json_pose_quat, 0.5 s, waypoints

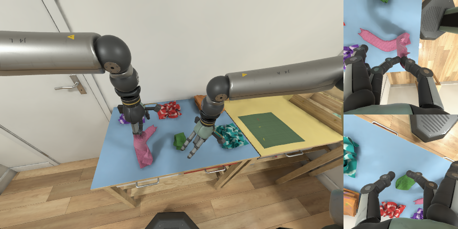R 451 -155 924, 0 0 -100, -59 81 0, 24, tips 0 -22 145, 23 102 129, 0 20 147, -23 102 129. L 451 125 1030, 0 0 -100, -100 2 0, 0, tips 0 9 146, 23 -77 145, 0 -7 146, -23 -84 143. Base. Camera 138 -2 1413, 73 -2 -69, -3 -100 0
{"right": {"position": [0.451, -0.155, 0.924], "rotation": [0.001, 0.309, -0.951, 0.002], "gripper": 0.024, "thumb": [0.000, -0.022, 0.145], "index": [0.023, 0.102, 0.129], "middle": [0.000, 0.020, 0.147], "ring": [-0.023, 0.102, 0.129]}, "left": {"position": [0.451, 0.125, 1.030], "rotation": [0.003, -0.699, 0.716, 0.001], "gripper": 0.000, "thumb": [0.000, 0.009, 0.146], "index": [0.023, -0.077, 0.145], "middle": [0.000, -0.007, 0.146], "ring": [-0.023, -0.084, 0.143]}, "base": [0.000, 0.000, 0.000]}

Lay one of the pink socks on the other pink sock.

{"right": {"position": [0.451, -0.155, 0.925], "index": [0.023, 0.103, 0.129], "middle": [0.000, 0.021, 0.146], "ring": [-0.023, 0.103, 0.129]}, "left": {"position": [0.460, 0.115, 1.023], "rotation": [0.004, -0.699, 0.715, -0.001], "thumb": [0.000, -0.008, 0.138], "index": [0.023, -0.077, 0.146], "middle": [0.000, 0.016, 0.134], "ring": [-0.023, -0.088, 0.140]}}
